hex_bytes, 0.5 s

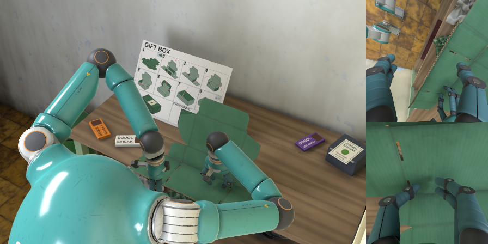R 121 1243 1123, 5 99 16, -85 -4 52, 30, tips 0 -24 145, 12 23 147, -12 23 146. L -78 1186 1058, 7 99 14, 16 -15 98, 126, tips 0 71 146, 12 -71 147, -12 -71 147. Base. Camera 2032, 0 65 76, 100 0 0

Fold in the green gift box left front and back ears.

7EB7EC8B77FB7F87FEC398008008008008008008008008008CD97A882B878F92C0000800826801800800800800800800800800800
